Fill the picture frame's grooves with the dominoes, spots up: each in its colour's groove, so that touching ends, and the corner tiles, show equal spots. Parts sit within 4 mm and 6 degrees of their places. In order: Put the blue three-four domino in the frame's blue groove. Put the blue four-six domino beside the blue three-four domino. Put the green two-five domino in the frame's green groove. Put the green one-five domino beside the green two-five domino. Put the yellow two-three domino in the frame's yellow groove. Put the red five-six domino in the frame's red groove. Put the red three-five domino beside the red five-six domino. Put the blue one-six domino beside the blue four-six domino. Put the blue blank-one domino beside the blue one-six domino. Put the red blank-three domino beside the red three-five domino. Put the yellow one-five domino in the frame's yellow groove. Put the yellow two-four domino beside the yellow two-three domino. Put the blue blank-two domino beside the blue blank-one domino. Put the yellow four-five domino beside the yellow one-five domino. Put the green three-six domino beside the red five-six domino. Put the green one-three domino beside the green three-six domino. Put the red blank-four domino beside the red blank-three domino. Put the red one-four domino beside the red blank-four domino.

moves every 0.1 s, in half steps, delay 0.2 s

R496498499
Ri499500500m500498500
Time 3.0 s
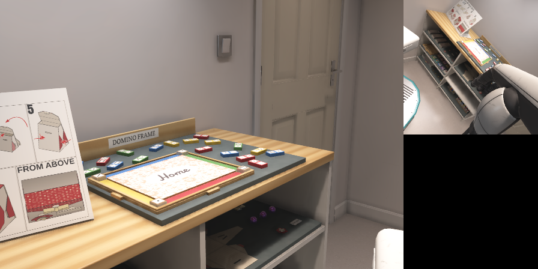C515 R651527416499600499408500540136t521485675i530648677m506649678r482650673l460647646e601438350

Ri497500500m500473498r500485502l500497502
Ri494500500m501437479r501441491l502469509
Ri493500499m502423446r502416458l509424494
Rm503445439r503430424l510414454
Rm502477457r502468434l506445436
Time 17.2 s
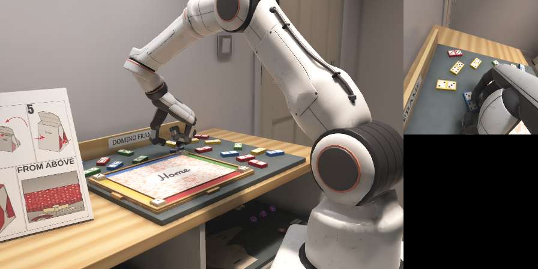C515 R472587548480597513591514539018t524540655i524596658m509562605r486557594l470555584e520489447

R508498501514566490500
R508500503513568488500
R506502502510560489500
R506506502509550488500
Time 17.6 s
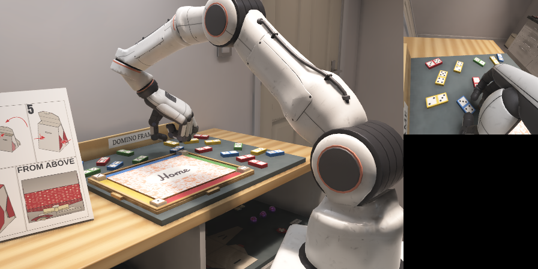C515 R474585549493596528600507501017t524540655i524594657m509562605r486557594l470555584e513498451

R506512502507536492500
R504522501504522495500
R503520499501512496500
R501518498
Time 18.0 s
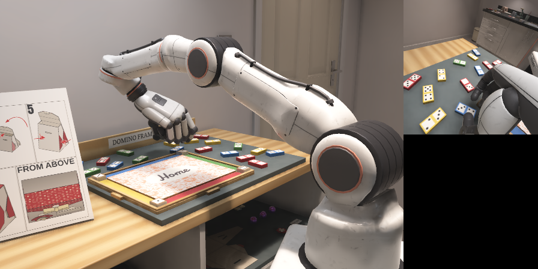C515 R476586550512593534593501464017t524540655i524594656m509562605r486557594l470555584e505518459

hold
R503500499
hold
hold
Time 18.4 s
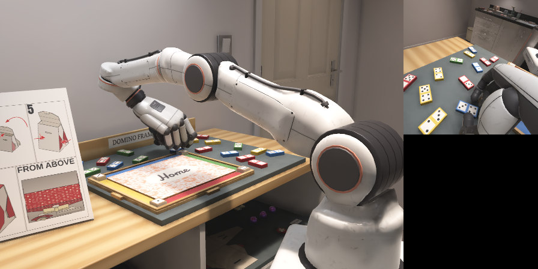C515 R476589550515593534591500459017t524540655i524594656m509562605r486557594l470555584e504524461

R503504497500502500500
R505508498
R504510500
R503508499
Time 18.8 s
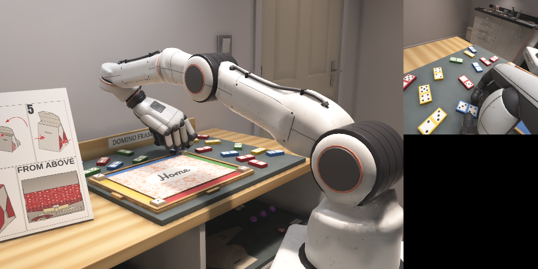C515 R476590550516593534591500459017t524540655i524594656m509562605r486557594l470555584e504524461

R501506496
hold
hold
hold
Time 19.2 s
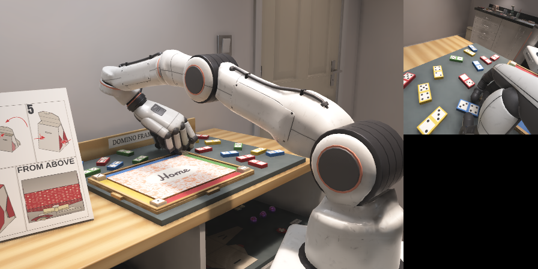C515 R477592550516593534591500459017t524540655i524594656m509562605r486557594l470555584e504525462

Rt500502500i500497500
Rt500504500i500495500
hold
Rt500503500i501495500
Rt500502500i501495500
Rt500502500i501495500
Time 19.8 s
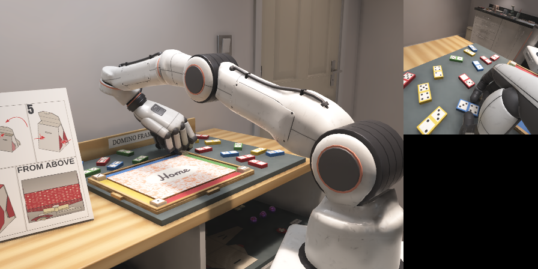C515 R477592550516593534591500459012t524543655i525590657m509562605r486557594l470555584e504525462

Rt500503500i500495500
Rt500499499i500499499
Rt500502498i500497498m500500498r500500498l500501498
Rm500500495r500500496l501501497
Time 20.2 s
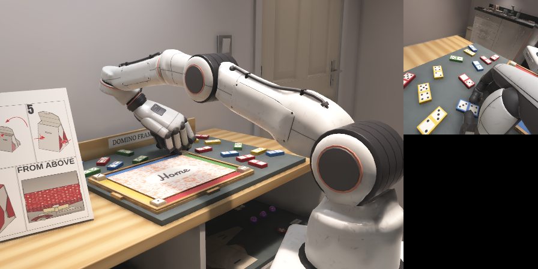C515 R477592550516593534591500459008t524545655i525586658m509562605r486557594l470555584e504525462

R503496499t501504499i501496499r500500496l501501496
R501486498t501505499i501495499m500500495r500500496l501501496
R501474496i501496499m500500496r500500496l501501496
R501462492502494501500t500503499i500497499m500500496r500500496l500501497
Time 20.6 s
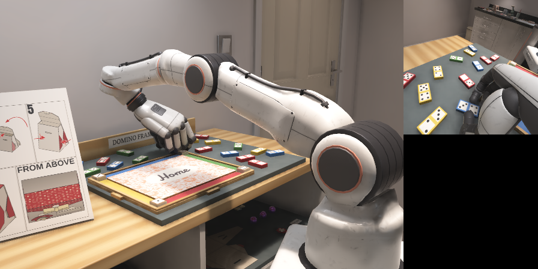C515 R477592550516593534591500459008t524544654i526585657m509562600r486557590l470556581e504525462

R498456489502488501500m500501496r500501497l500501497
R492462480499478502500i500497498
R488478474499468502500t501504498i501496498r499502498
R485488467502458501500i501497498
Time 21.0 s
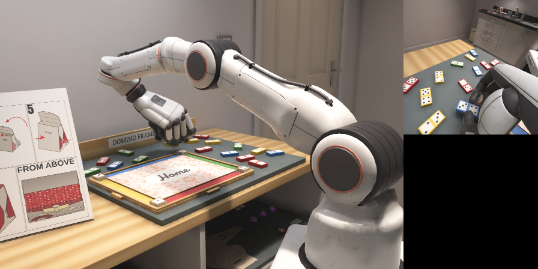C515 R476584549513593535594500465008t524544655i525585657m509563595r486558585l470557577e505517459

R482494461501454503500i501496498m500500499r499502498
R480496456501448503500t500505498m500500498r500501498l500501499
R481496454501442503500t500506498i500495498m500501497r500501497l500501498
R476496450499434502500m500501497r500501497l500501497
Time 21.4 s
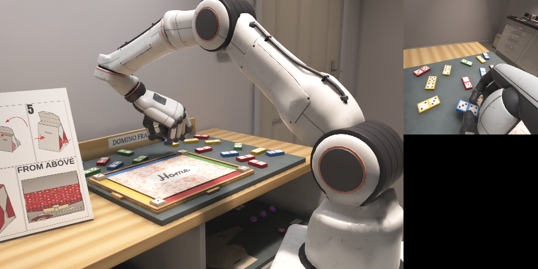C515 R472582542500593538600502497009t525544655i526585657m509563594r486559584l470558576e510498448

R473496447499426502500t501507497i501494497
R470496442499420504500m500500498r500501498
R470496442497418503500
R468496443497416503500
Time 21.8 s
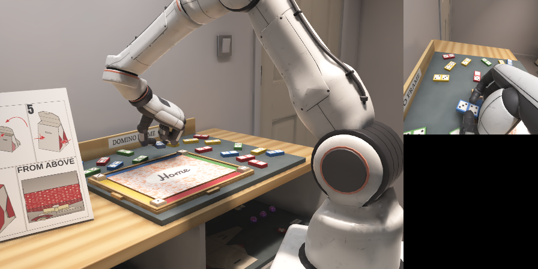C515 R465583531479592532588503548009t524544655i525585657m509564590r486560581l469559573e520480433

R466496447497418501500
R468494450499420502500
R469494457497428503500
R473496462497438501500
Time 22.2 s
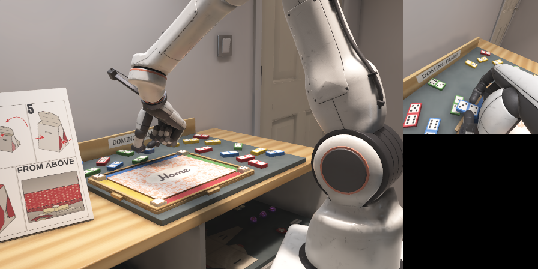C515 R456583518465593512543505590009t525544655i525585657m509564589r486561580l469559573e534470421

R480496473499452502500
R482494479499460502500
R485496484499464502500
R485496484499468502500
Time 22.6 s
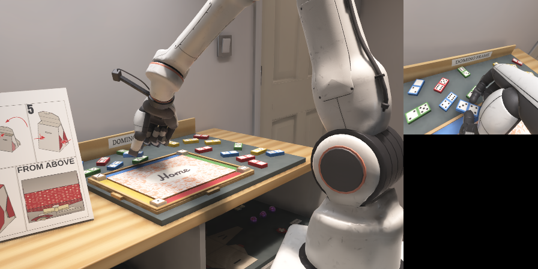C515 R451583509463593494502507600009t525544655i525585657m509564589r486561580l469559573e541468418

R487496484498472499500
R488496487498474499500
R486498486498472499500
R485498482497470501500
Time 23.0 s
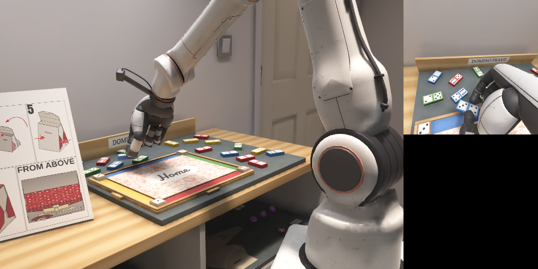C515 R447582504466593485478508597009t525544655i525585657m509564589r486561580l469559573e542468418

R484498479497468501500
R482498480500466500500
R477498476500462500500
R476498472497458501500
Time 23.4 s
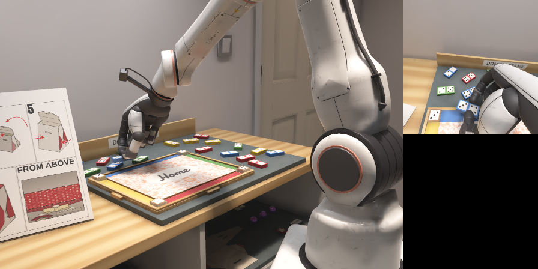C515 R444582500471593476457509590009t525544655i525585657m509564589r486561580l469559573e541468420

R479504475497462501500
R483510483497470501500
R490514488497482501500
R496512494497492501500
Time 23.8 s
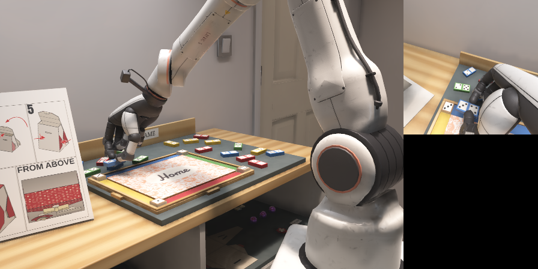C515 R440583494479593469433510574009t525544655i525585657m509564589r486561580l469559573e538470424

R501510498t500506498
Rt500504499i501496499
Rt499503499i500497499m500500502r499500501l501500501
Rt500503499m500499504r500499502l501499502
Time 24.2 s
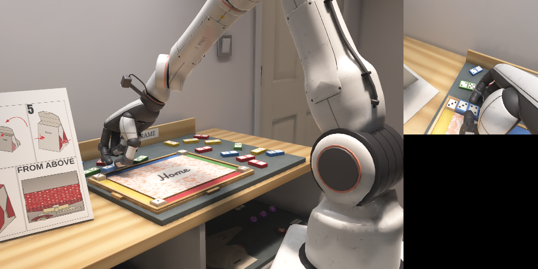C515 R439586493481592467429511569009t525544655i525585657m509564589r486561580l469559573e536471427

Rm500499504r500499503l501499503
R503502499497502503500m500499503r500499503
R502506501494506504500
R502510501495504502500
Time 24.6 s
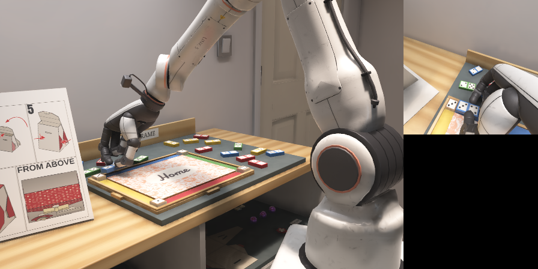C515 R439586493480592466429510570009t524544655i525585657m509563593r486560583l469558575e536472427

R503510499
R501508498
R498504499
R498502499
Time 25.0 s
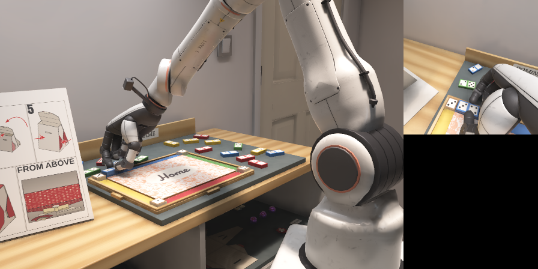C515 R439588493478591464430512571008t524544655i525585657m509562594r486559584l469558576e536472429

R498500499
R501500498503500503500
R501502496508500507500
R504502495509500510500
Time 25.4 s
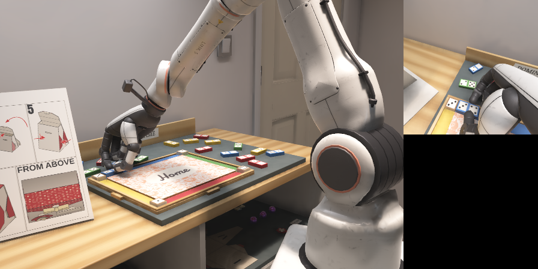C515 R438589493478591464430511571008t524544655i525585657m509562594r486559584l469558576e535473429

R504500495509502510500t501504498i501497498
R503500497506502507500t501505498i501496498r500500499
Rt500504499i500497499m500500499
Ri500497499m500501500
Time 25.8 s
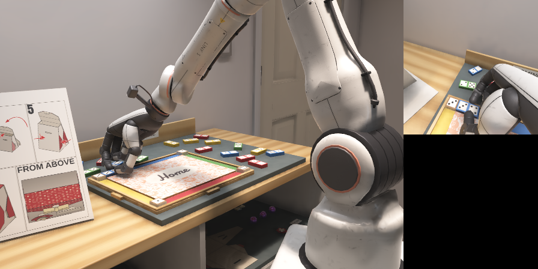C515 R439590493472591470430502572008t524544655i525585657m509562594r486559584l469558576e536472427

Rm500500501r500500501
Rt500503499m500500501
Rt500501499i500499499r499500500
Rt500499500i500501500m500500499r500500499
R503494499
R502486501t500498500i500502500
R500478506503494497500t500495500i499506500m500500503r500499502l500499502
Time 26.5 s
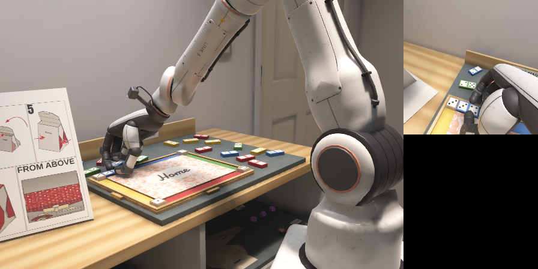C515 R438590493472591470430501572009t524544655i525585657m509563594r486559584l469558576e537471427

R496474516509486493500i499507500m500499507r500497504l501497504
R491476531518474487500t500498500m500500508r500497505l501498504
R485482546524464481500m500500507r500498504l501498504
R484490556531456480500m500500505r500500503
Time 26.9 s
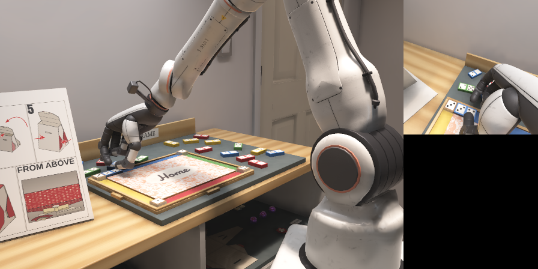C515 R438586494475593472427501568015t524540655i524591657m509562597r486558586l469557578e537471427

R485500558534454483500r500500503l500500503
R489508547530462488500r500500503
R492516533524472492500m500500501l501500502
R497516518514484497500r500501502l501500502
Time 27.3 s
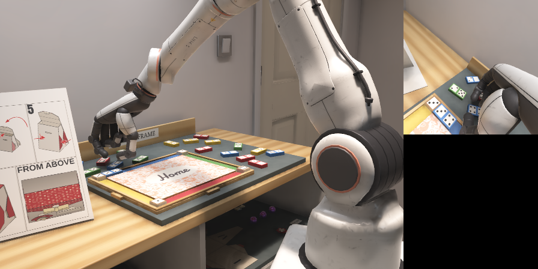C515 R436585507495599489409501542016t524540655i524593657m509562604r486556590l470555582e531476434

R502514507
R502508501
hold
hold
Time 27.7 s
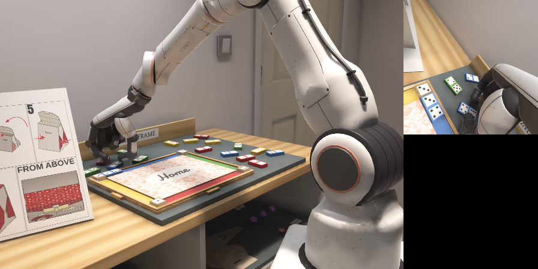C515 R435589513500600500404501528016t524540655i524593657m509561605r486557593l470555584e528479437

hold
R503508499500498500500t501504500i501495500
R503516499t501505500i501494500
R502512501
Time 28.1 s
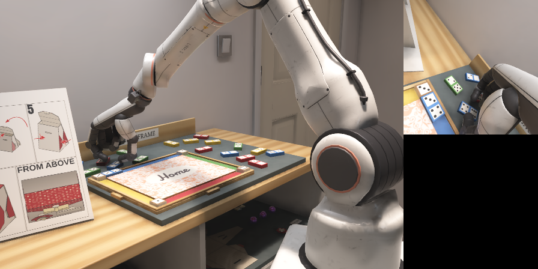C515 R435589513500600500404500529016t524540655i524593657m509561605r486557594l470555585e528479437

R502502501t500503500i500494500
Ri501494500
Rt500502500i501494500
Rt500499499i500498498
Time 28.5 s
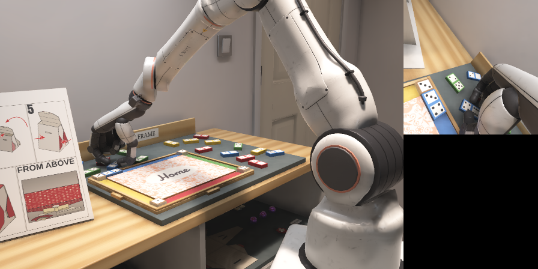C515 R435592513500600500404500528008t525545655i525586657m509561605r486557594l470555585e527480438

Rt500503497i500497497m500500497r499501498l500501498
Rt501505496i501495496m500499495r500500496l501500496
R501496498r500500496l501501496
R501488496t501507498i501494498m500500495r500500496l501501496
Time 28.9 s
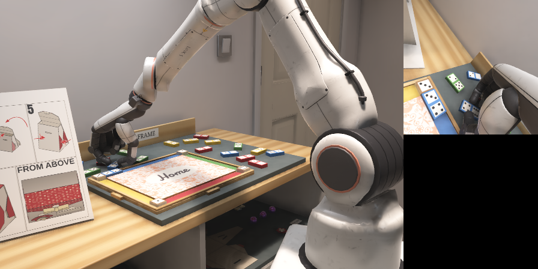C515 R435592513500600500404500528008t524543655i525585657m509562604r486557592l470556583e527480438

R501478496502502501500m500500495r500500496l501501496
R507468494500508500500r500500496
R510464489499512497500m500500496r500501496l500501497
R518470481500518496500i501493497m500500496r500501496l500501497
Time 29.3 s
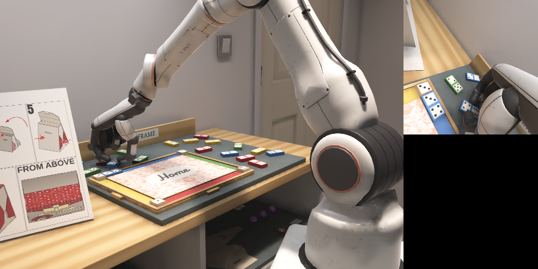C515 R435589513500600500404500530008t525544655i525585657m509561597r486557587l470557578e528479437

R524480477498526495500
R528490472496532494500m500501497r499501497l500501497
R528496470496534492500
R528500470496532492500m500502498r499502498
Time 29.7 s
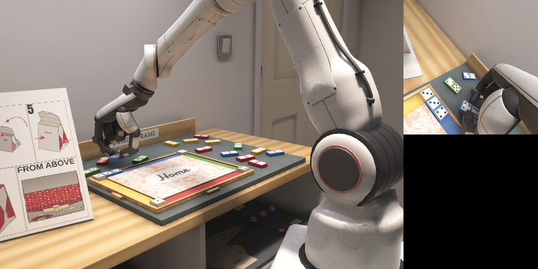C515 R440584509503600498411503545008t525544655i525585657m509561593r487558583l470558575e532474431

R528500472496530494500m500502498r500502498l500501499
R521504478496524494500
R516506485498518495500r500502499
R510508491500510496500
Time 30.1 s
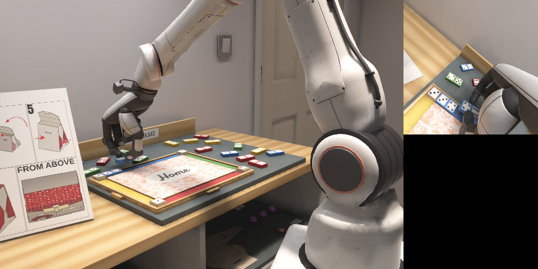C515 R445584502505600494424508565009t525544655i525585657m509564590r486560580l469559573e536471424

R506508496
hold
hold
R501498498500500500500
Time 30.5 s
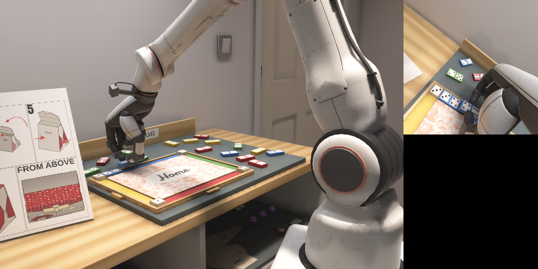C515 R447586501507599493429510570009t525544655i525585657m509564589r486561580l469559572e536470422

hold
hold
R504502501497502501500
R505508504494502504500
R503510503
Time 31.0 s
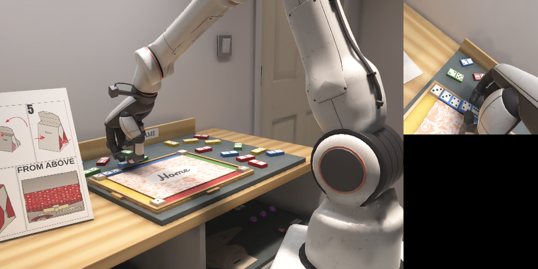C515 R447586501507599493429510570009t525544655i525585657m509564589r486561580l469559572e536470422

R500508500
R499506497
R500504500
R500504500
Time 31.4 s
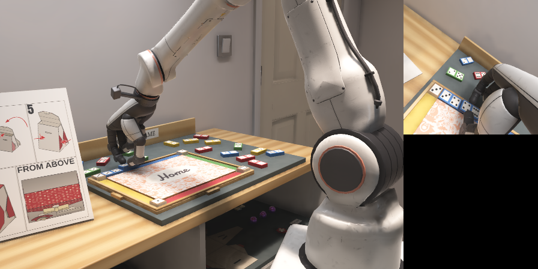C515 R447588501506599490429511570009t525544655i525585657m509564589r486561580l469559572e535471424

R498502499
R499502497505500504500
R501500496509500510500
R504498495509500510500
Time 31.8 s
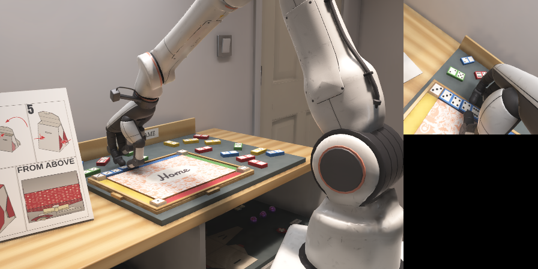C515 R446589501505599491429511570009t525543655i525584657m509564589r486561580l469559572e534471425

R504500495509500510500
R503500497
hold
hold
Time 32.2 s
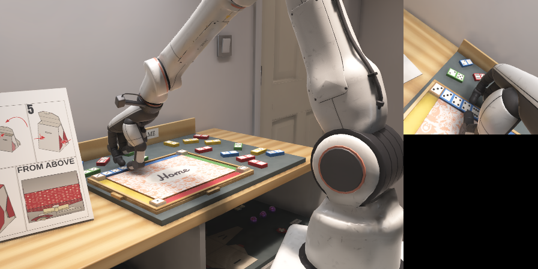C515 R446590501498600497429501570009t525543655i525584657m509564589r486561580l469559572e537470422

hold
hold
Rt500506498i501495498
Rt500502499i500498499
R501492498t500499500i500501500
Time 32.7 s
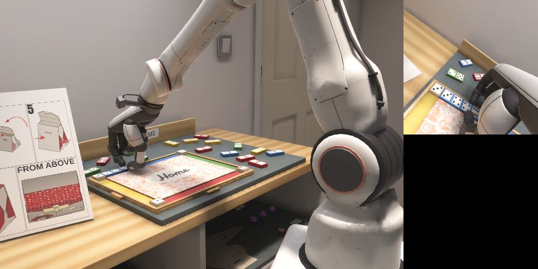C515 R447590501498600497429501570009t525543655i525584657m509564589r486561580l469559572e537470422

R496482499t500498500
R480474501502498501500t500497500i500503500
R460474504503494499500t500495500i499508500m500499505r500498503l500499502
R433482509503488499500i499508500m500498510r500499505l501497507
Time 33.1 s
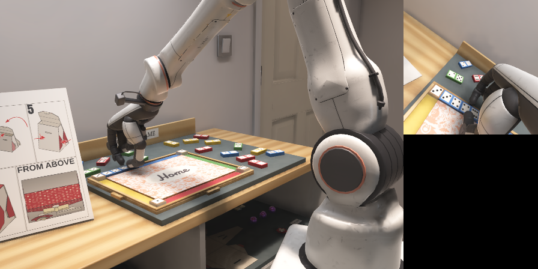C515 R445587501498600497429500570011t525542655i525585657m509564589r486561580l469559572e537469421

R417494512503484499500t499499500m500497511r500496507l500498505
R422508509503486499500m500500509r500498508l501498507
R442518508503490499500i500500499m500500506r500499507l501499506
R466520505t500501500r500500506
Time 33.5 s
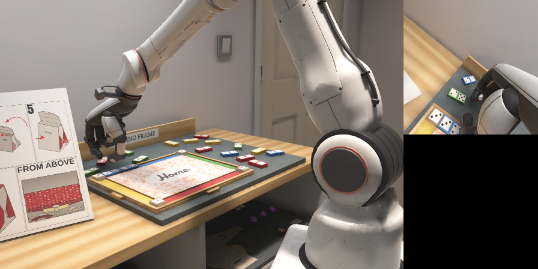C515 R430585503500600499422500563017t524539655i524593657m509561600r486558586l469557578e530473425

R487516500501498503500m500500502
R498506499l500500501
hold
hold
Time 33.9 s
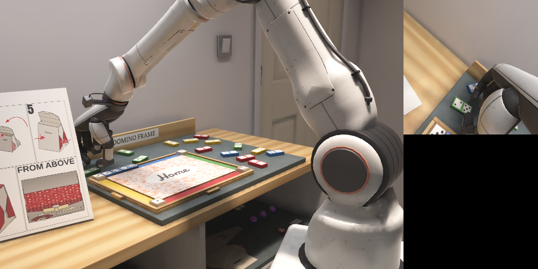C515 R424589504501600500420501560016t524540655i524593656m509561605r486557593l470556584e524477429

hold
R503508499t500503500i500497500
R504516500498500499500t500505500i500495500
R504514501
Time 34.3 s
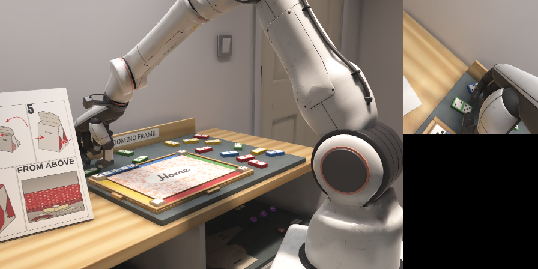C515 R423589504500600500420500560016t524540655i524593656m509562605r486557593l469556584e524477429

Ri500495500
Rt500502500i500495500
Ri500495500
R501498498t500503500i500495500
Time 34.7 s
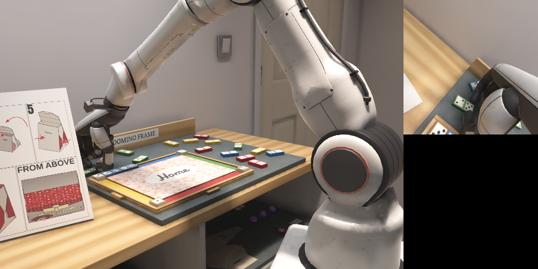C515 R424592504501600499420501560008t524545655i525588657m509562605r486557593l469556584e523478430

Rt500500499i500498499
Rt501503497i501496497m500500497r500500497l501500498
R503498499t501505496i501495496m500500495r500500496l501501496
R503486499502500501500t501506497r500500496
R503474499502502501500t501507498i501494498m500500495r500500496l501501496
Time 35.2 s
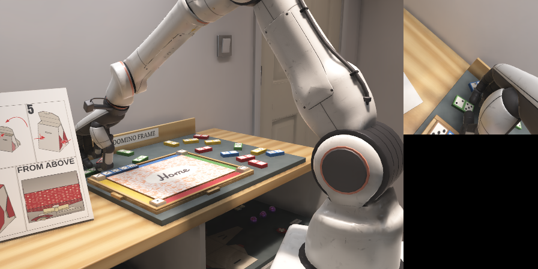C515 R424592504501600499420501560008t524544655i525585656m509562603r486557592l470556583e523478430

R510462502502506501500m500500496r500500496l501501497
R520458503500512500500m500500496r500501496l501501497
R535464509498522499500m500500496r500501496l500501497
R548478514496532499500m500500496r499501496l500501497
